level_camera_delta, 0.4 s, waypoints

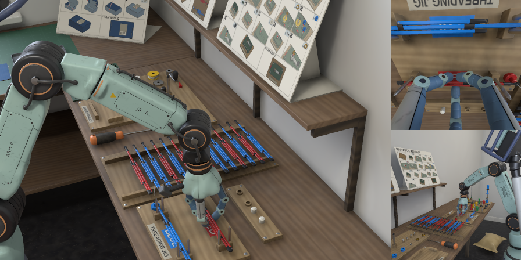R -7 921 1070, 7 100 0, 16 -1 99, 15, tips 0 -15 145, 10 3 145, -19 10 146. Base. Camera 952, -2 53 85, 100 4 0

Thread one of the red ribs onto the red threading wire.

R500500500500500500511t500494500i507504500m495503500 B500500500
